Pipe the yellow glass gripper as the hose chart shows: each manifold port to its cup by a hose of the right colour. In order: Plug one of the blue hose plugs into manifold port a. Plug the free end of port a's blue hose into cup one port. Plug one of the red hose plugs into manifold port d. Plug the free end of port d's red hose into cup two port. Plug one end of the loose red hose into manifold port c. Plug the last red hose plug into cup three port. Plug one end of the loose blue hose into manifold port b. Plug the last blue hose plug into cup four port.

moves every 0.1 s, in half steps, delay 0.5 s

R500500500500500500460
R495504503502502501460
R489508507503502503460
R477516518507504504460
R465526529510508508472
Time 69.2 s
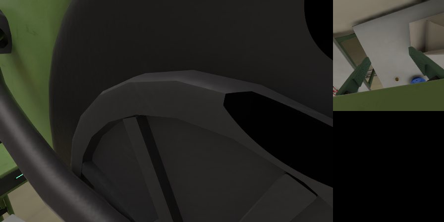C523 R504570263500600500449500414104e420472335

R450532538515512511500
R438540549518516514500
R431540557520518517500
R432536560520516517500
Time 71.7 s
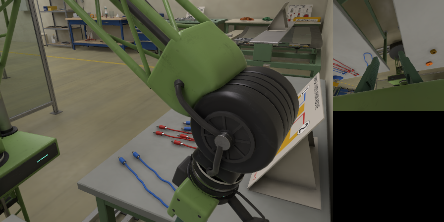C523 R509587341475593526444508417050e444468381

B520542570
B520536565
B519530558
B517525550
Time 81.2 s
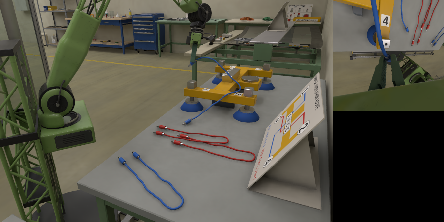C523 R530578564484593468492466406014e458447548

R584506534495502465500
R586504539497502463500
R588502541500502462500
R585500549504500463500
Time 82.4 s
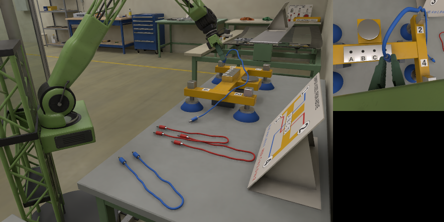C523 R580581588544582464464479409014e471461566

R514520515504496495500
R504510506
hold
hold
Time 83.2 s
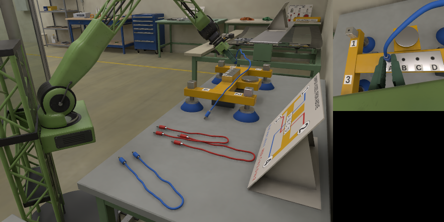C523 R597587607565573477466500406014e478470574

R501500498
hold
hold
hold
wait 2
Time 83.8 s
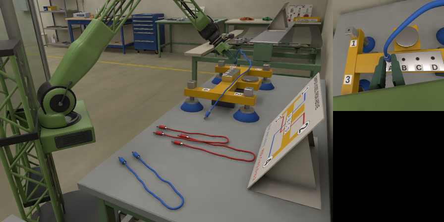C523 R597587607565573477466500406014e478470574

hold
hold
hold
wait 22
R504508499499500497500
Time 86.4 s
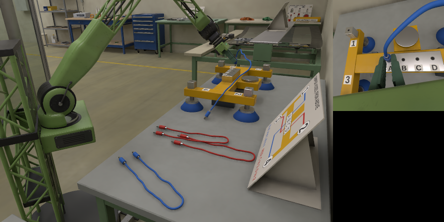C523 R597587607565573477466500406014e478470574

R506514500497500495500
R506518500497500495500
R502516501
R500516500
R500514500
R500514500
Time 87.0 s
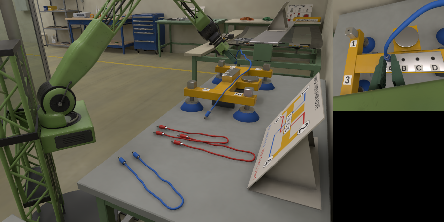C523 R598588606565572477466500406014e479470574

R501520498
R501522498
R501524498
R501526498
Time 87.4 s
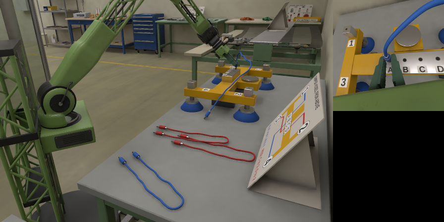C523 R598592607567570476466500406014e481473576

R500528500
R501522498
R501520498
R501514498
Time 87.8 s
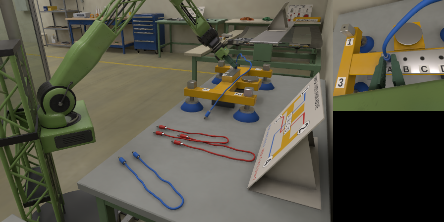C523 R598594607568570476467501406014e482474577

R500508500
R500504500
R500500500
R500498500
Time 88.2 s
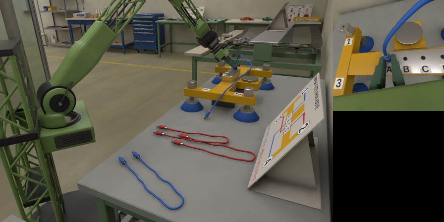C523 R598596607568569476467500406014e482475577

hold
hold
R500498500500500500514
hold
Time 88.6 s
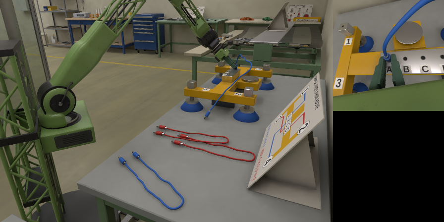C523 R598596607567570476466500406014e482474577

hold
hold
hold
hold
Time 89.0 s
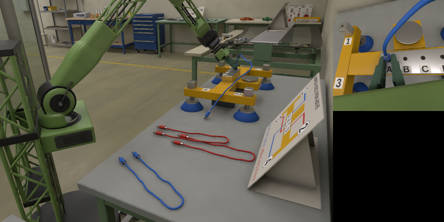C523 R598596607567570476466500406014e482474576

R493492502
R484482505
R469466511
R458458514
R453458508499498502500
R459466497498496508500
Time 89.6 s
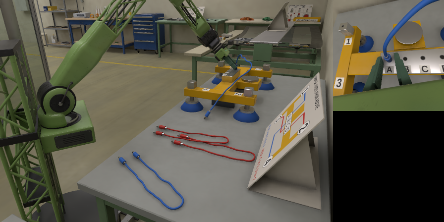C523 R598595607567570476466500406028e481474576

R460476474497492516500
R461484453497486522536
R460490434498482527500
R463494427500480527500
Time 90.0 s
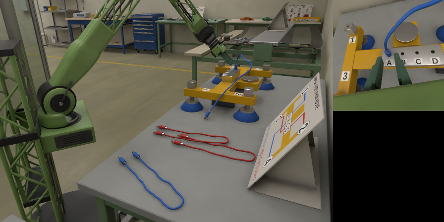C523 R590588609567570476467500406028e473467575

R464498417498478527500
R465504408495478528500
R464508404495480528500
R463512402498482527500
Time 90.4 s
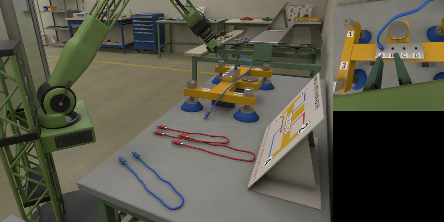C523 R581583602559578480475494403037e468458566

R460512403498482527500
R455514405498480527500
R454516409500478527500
R454516409501476528500
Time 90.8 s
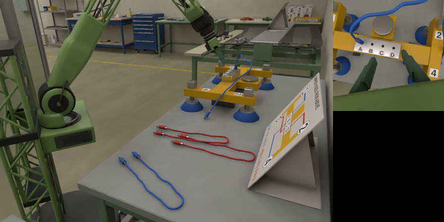C523 R573583583545588486493488401064e465452552

R455518412504476527500
R457520414506476525500
R462522416504474527500
R468528418502474526500
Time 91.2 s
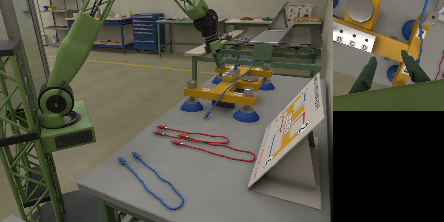C523 R564586561529595491511487401064e464448539

R471542421502476526500
R475554429503480524500
R481564450501486517500
R483566469501492511500
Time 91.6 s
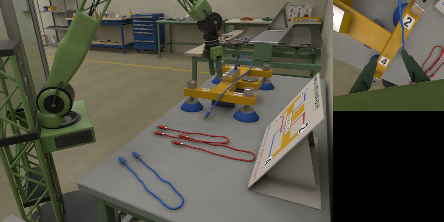C523 R555589544513599497529494404064e464447529

R490552486500496506500
R496532494499498502500
R497514501
hold
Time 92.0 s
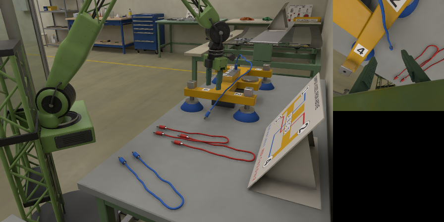C523 R548600526493600501547504412064e475453519

hold
hold
R497504501501500498467
R493512502503502497500
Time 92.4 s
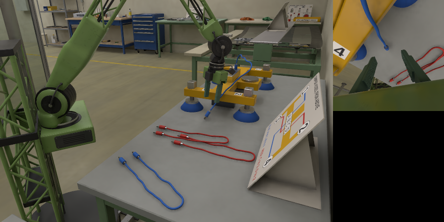C523 R546609523490599501550506413064e480457518

R491524503505504491500
R489536503506506487500
R484550503507506485500
R487562502507508485500
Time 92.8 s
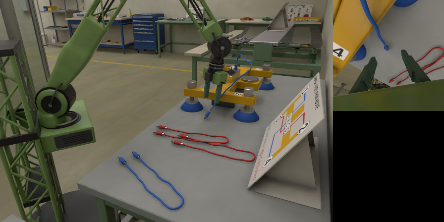C523 R546610523490599501549506413064e480457518

R493560502504506489500
R499548502501504492500
R503534503
R504520501
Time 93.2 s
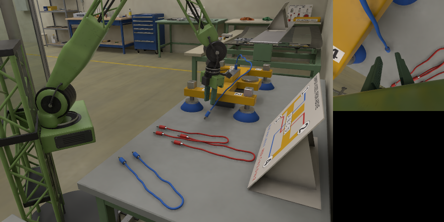C523 R544615524496600504547506412031e481457517

R502508501
hold
hold
R500500500500500500469
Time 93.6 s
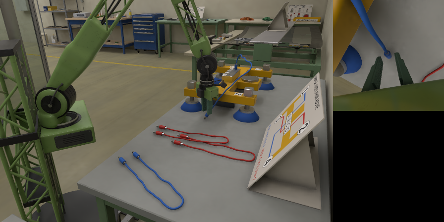C523 R543629524505600507544504410031e488463517

hold
hold
hold
hold
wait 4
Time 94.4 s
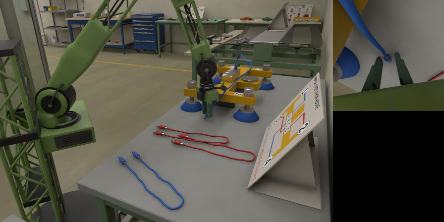C523 R543630524505600507544504410031e489464517

hold
hold
hold
R500488500
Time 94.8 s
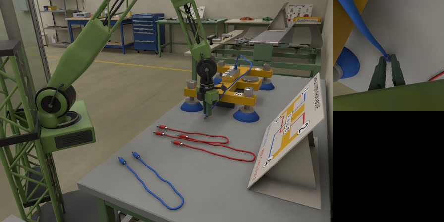C523 R543630524505600507544504410015e489464517

R502472501
R503450505
R504430512499502497500
R501410521499506496500
R501402530498510493500
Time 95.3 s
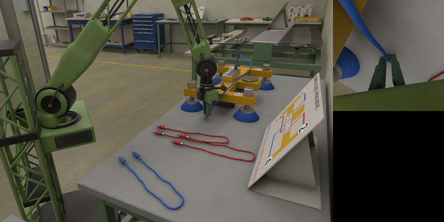C523 R543630524505600507544504410014e489464517

R499404542497512491500
R500408552497514489500
R503414562499516489500
R509424570500518487500
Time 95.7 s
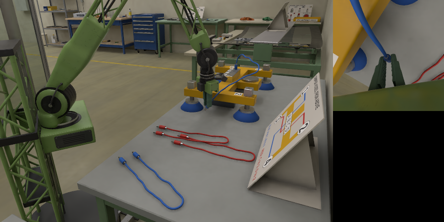C523 R544614527507600506542503409014e477454519

R519440582498518487500
R527452591497516489500
R534466595499514491500
R536476596499514491500
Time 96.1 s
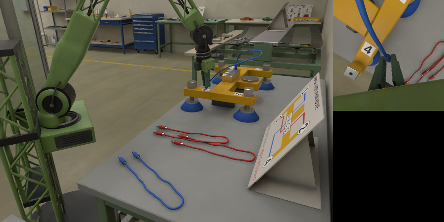C523 R544594538515599503532498405014e459444524

R540484597499514489500
R539490599499512489500
R539494599499510489500
R542496598499510489500
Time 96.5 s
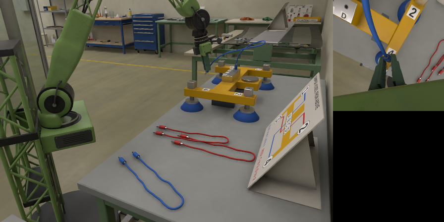C523 R549582558524597499519494402014e453442534

R546496597499512489500
R549496594500512487500
R554498591500514487500
R557496590500514487500
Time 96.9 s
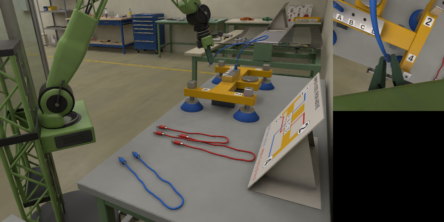C523 R557580577530595496510492401014e456444544

R564496588498514487500
R568496581499514485500
R574500577499516483500
R579500572499518483500
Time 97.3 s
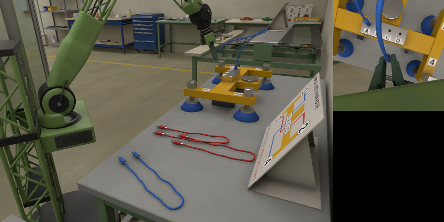C523 R569579601538592491498491400014e463453560

R585500568499518483500
R590502559499518483500
R594500554500518481500
R598500547498520480500
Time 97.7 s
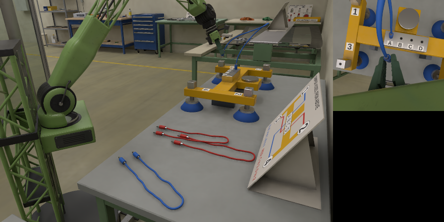C523 R584578619545588485485491402014e471464574

R602498536498520480500
R606500522500518481500
R609498502501514484500
R607496482500510487500
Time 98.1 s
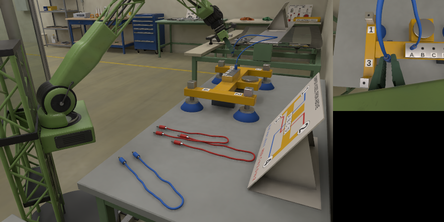C523 R603578633553582478470494405014e483481586

R604502465499508491500
R597514454498506493500
R578534454497504495500
R555544466499502496500
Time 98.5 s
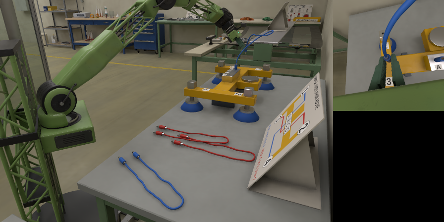C523 R626578639559575470456498410014e496502594

R532540479
R514528490
R503512497
hold
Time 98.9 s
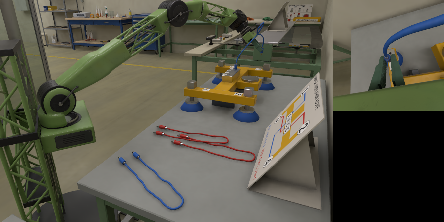C523 R645580632560572466452499413014e507517594

hold
hold
R501500498
hold
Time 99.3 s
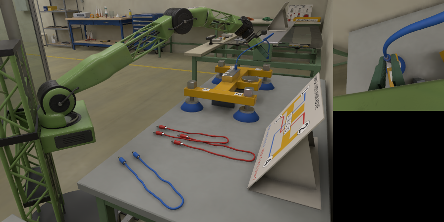C523 R651588628561571466451500413014e513526592

hold
hold
hold
hold
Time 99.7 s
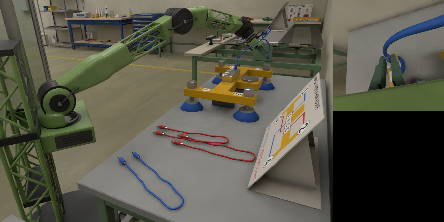C523 R651588628561571466451500413014e513526592

hold
hold
R499508502502502501500
R501516503502504501500
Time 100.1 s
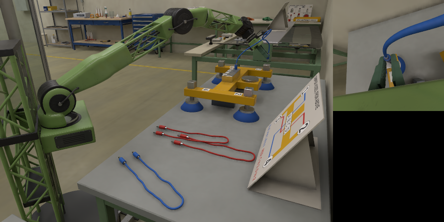C523 R651588628561571466451500413014e513526592

R502518501
R500516500
R500514500
R500518500
R500518500
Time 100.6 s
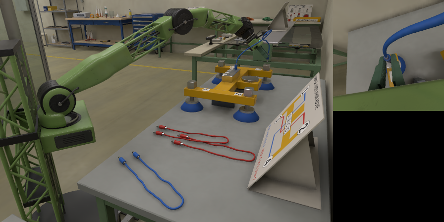C523 R651589628560572466450501414014e514528592

R500524500
R500532500501500504500
R501538498
R501546498
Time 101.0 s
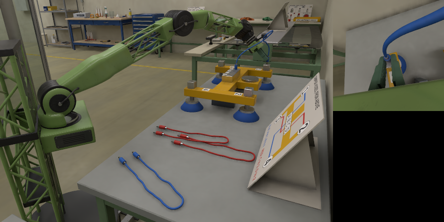C523 R651592628561571465450501414014e514528592

R501550498
hold
hold
R503540497
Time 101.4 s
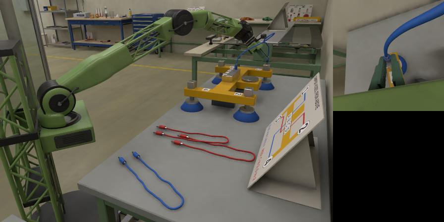C523 R651592628562570466450503414014e514528592

R503534497
R503528497
R503524497
hold
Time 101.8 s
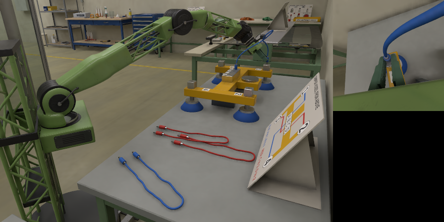C523 R651593628563570466450503413014e513528593

hold
hold
hold
R503512497
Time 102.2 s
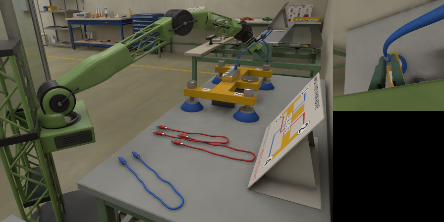C523 R651593628561571466450502414014e514528592

R501502496
R501496496500498506500
R501494498501496509500
hold
R500498500
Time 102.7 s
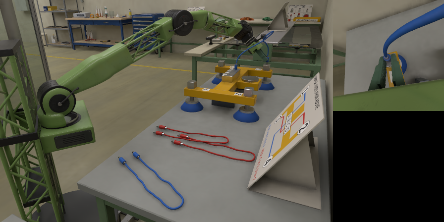C523 R651593628561571466450502414014e514528592

hold
hold
R500502500499496502500
R500504500496494505500
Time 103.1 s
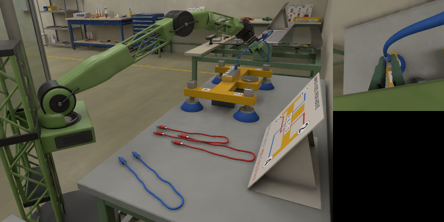C523 R651592628558575467451500413014e515529591

hold
R500506500
R498504499
R500508500
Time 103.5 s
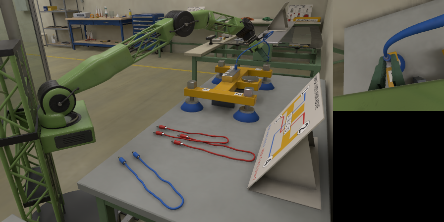C523 R651592628558575468452499412014e515529591

R500510500
R500510500
R501514498
R501518498
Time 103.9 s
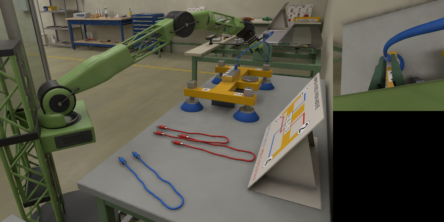C523 R651593628557575468453497412014e515530591

R501522498
R501524498
R501528498
R501530498
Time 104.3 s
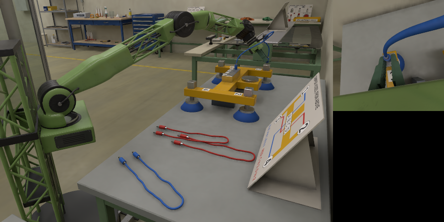C523 R650594628557575468454497411014e515530592

R501526498
hold
R501516498
R501510498
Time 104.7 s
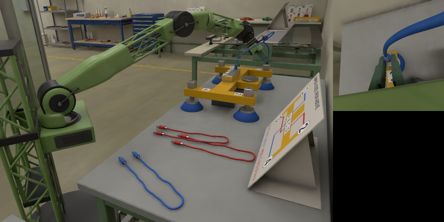C523 R650596628558575468454498411014e515530592

R501504498
R501500498
hold
hold
R501498498
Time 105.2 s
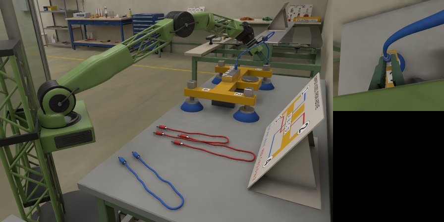C523 R651597628558575468454498411014e515530592

R501496498
hold
hold
R500500500
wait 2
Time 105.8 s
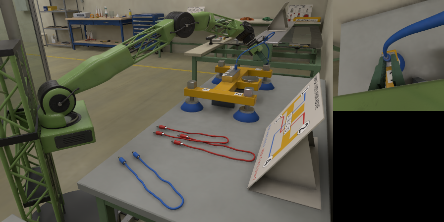C523 R651597628557576468454497411014e515530592

hold
R501500498500500500514
hold
hold
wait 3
